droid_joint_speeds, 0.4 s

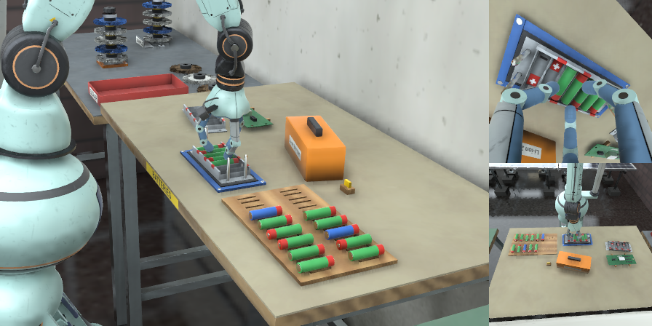R joints 6 21 127 20 30 -115, 361 -4 56, -3 16 -99, -2 99 16, 38, tips 0 -27 147, 24 14 147, -23 13 147. Torso joints 289. Base. Camera -205 -1324 629, 39 83 -39, 91 -42 2

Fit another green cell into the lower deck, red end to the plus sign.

[0.25, -0.18, -0.07, -0.12, 0.29, -0.11, 0.74, 0.000, 0.000, 0.000, 0.000, 0.000, 0.000, 0.004, 0.000, 0.000, 0.000, 0.000, 0.000, 0.000]
